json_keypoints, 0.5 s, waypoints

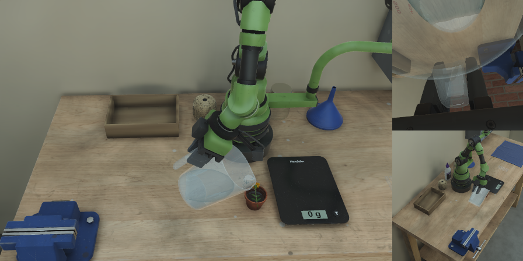R 219 -144 178, -4 -51 -86, 100 -7 -1, 22. Camera 775 -168 775, -73 3 -68, 3 100 0
{"arm": {"points": [224.1, -83.5, 280.9, 198.0, -142.8, 177.7, 239.8, -145.8, 177.4]}}

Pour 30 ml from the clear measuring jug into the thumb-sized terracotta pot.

{"arm": {"points": [229.8, -148.2, 315.0, 211.0, -176.8, 199.6, 230.1, -183.1, 199.8]}}
